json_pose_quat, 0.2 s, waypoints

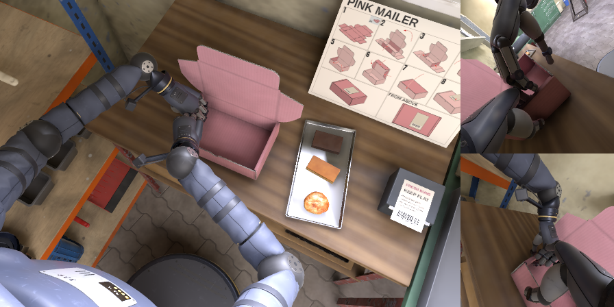R 503 115 82, 15 11 -98, 83 52 19, 57, tips 15 11 124, 21 85 125, 5 80 126, -13 83 122, -28 85 109. L 583 150 23, 9 -10 -99, 11 99 -9, 7, tips 15 -39 124, 21 -62 125, 4 -60 125, -12 -60 121, -27 -65 110. Base. Camera 219 -228 981, 31 22 -93, 46 -89 -6
{"right": {"position": [0.503, 0.115, 0.082], "rotation": [0.041, 0.481, 0.871, 0.085], "gripper": 0.057, "thumb": [0.015, 0.011, 0.124], "index": [0.021, 0.085, 0.125], "middle": [0.005, 0.080, 0.126], "ring": [-0.013, 0.083, 0.122], "little": [-0.028, 0.085, 0.109]}, "left": {"position": [0.583, 0.150, 0.023], "rotation": [0.048, 0.055, 0.996, -0.046], "gripper": 0.007, "thumb": [0.015, -0.039, 0.124], "index": [0.021, -0.062, 0.125], "middle": [0.004, -0.060, 0.125], "ring": [-0.012, -0.060, 0.121], "little": [-0.027, -0.065, 0.110]}, "base": [0.000, 0.000, 0.000]}

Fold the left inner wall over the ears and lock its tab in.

{"right": {"position": [0.507, 0.111, 0.066], "rotation": [0.032, 0.489, 0.870, 0.063], "gripper": 0.060, "thumb": [0.015, 0.010, 0.124], "index": [0.021, 0.081, 0.126], "middle": [0.002, 0.090, 0.125], "little": [-0.027, 0.085, 0.109]}, "left": {"position": [0.582, 0.149, 0.023], "rotation": [0.055, 0.060, 0.996, -0.047], "gripper": 0.004, "thumb": [0.015, -0.040, 0.124], "index": [0.021, -0.061, 0.125], "middle": [0.004, -0.059, 0.124], "ring": [-0.012, -0.059, 0.121], "little": [-0.027, -0.064, 0.109]}}
